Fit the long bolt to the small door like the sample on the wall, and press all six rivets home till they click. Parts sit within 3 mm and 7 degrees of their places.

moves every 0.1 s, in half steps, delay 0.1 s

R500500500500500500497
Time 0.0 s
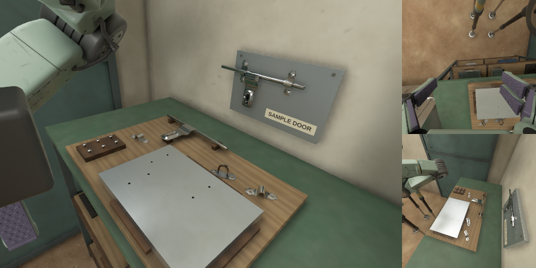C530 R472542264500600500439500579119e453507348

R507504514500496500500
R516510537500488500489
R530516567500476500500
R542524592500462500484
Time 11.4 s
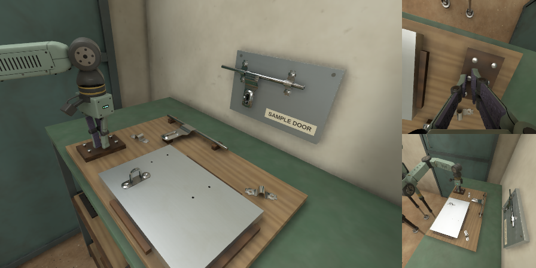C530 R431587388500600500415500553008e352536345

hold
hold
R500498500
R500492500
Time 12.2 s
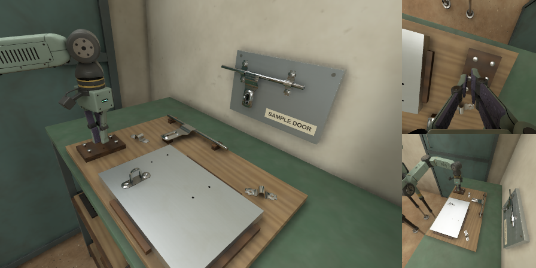C530 R432581387500600500415500553007e353534345

R549450434
R567466414
R576482403
R579494396e546468524
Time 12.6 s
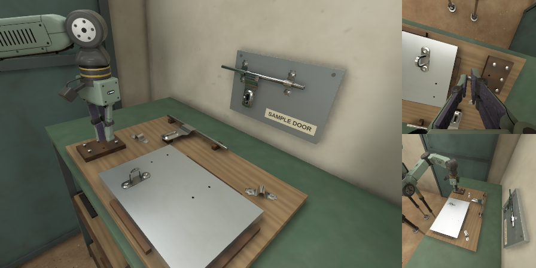C530 R446571368499600501415499553007e360525348

R575502401e549470525
R564512414e549478525
R550522436e540490523
R528536463e521506517
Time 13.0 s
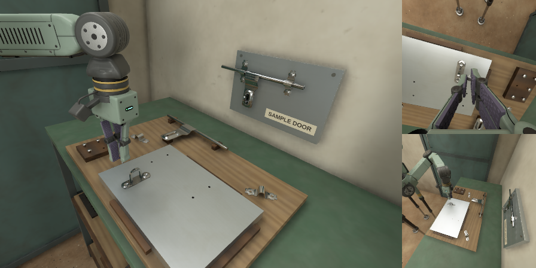C530 R459573352499600501415499553007e368520351

R511544488e507516510
R502532499
R500512500
hold
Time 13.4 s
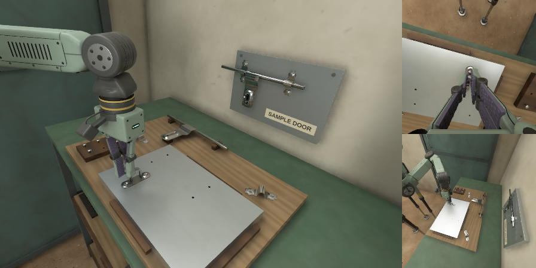C530 R461580349500600500415500553007e371521354

hold
hold
R500508500
R500516500
R502516499
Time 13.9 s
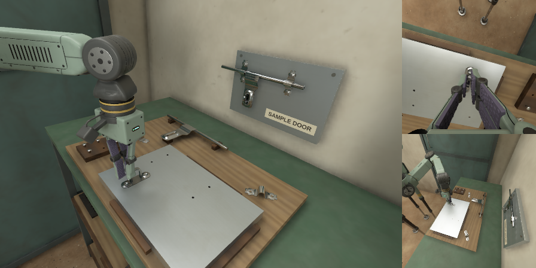C530 R461581349500600500415500553007e371522354

R500514500
R500512500
R500514500
hold
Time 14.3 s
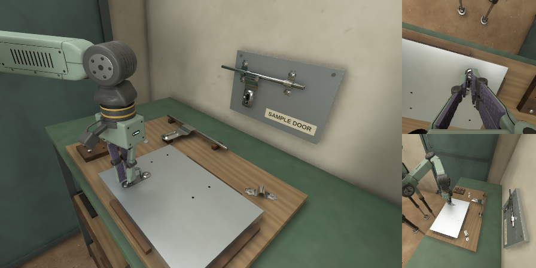C530 R461583348500600500415500553007e371523355

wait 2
R500512500
R500508500
R501506502
R502504499
hold
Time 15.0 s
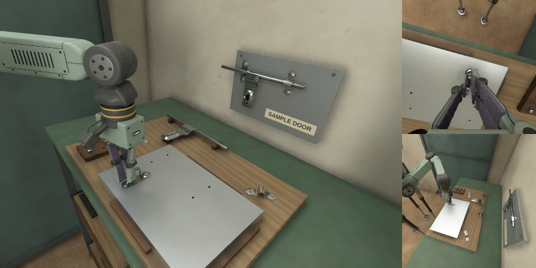C530 R461583348500600500415500553007e371523355

R499502498
hold
R497502500
R497504502
